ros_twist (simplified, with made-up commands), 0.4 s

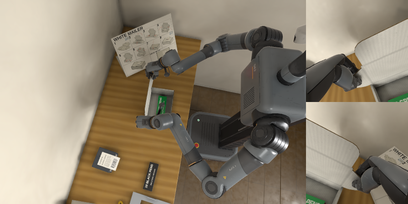R 583 -138 184, -1 18 -98, 99 -10 -3, 0, tips 17 38 123, 24 53 124, 6 52 125, -13 52 121. L 583 137 183, -2 -19 -98, -99 -13 5, 0, tips 17 -38 123, 24 -53 125, 6 -54 125, -13 -53 121. Base. Camera 486 406 1309, 6 -33 -94, -99 -15 -1

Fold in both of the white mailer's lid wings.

right_twist: {linear: {x: -0.022, y: 0.005, z: -0.005}, angular: {x: 0.06, y: 0.17, z: -0.74}}
right_gripper: {position: 0.000}
right_thumb: {thumb_x: 0.002, thumb_y: 0.003, thumb_z: 0.001}
right_index: {index_x: 0.000, index_y: 0.003, index_z: 0.002}
right_middle: {middle_x: 0.000, middle_y: 0.000, middle_z: 0.000}
right_ring: {ring_x: 0.000, ring_y: 0.000, ring_z: 0.000}
left_twist: {linear: {x: -0.036, y: -0.012, z: -0.005}, angular: {x: -0.14, y: 0.22, z: 1.09}}
left_gripper: {position: 0.000}
left_thumb: {thumb_x: 0.000, thumb_y: 0.000, thumb_z: 0.000}
left_index: {index_x: 0.000, index_y: 0.000, index_z: 0.000}
left_middle: {middle_x: 0.000, middle_y: 0.000, middle_z: 0.000}
left_ring: {ring_x: 0.000, ring_y: 0.000, ring_z: 0.000}
cmd_vel: {linear: {x: 0.000, y: 0.000}, angular: {z: 0.000}}
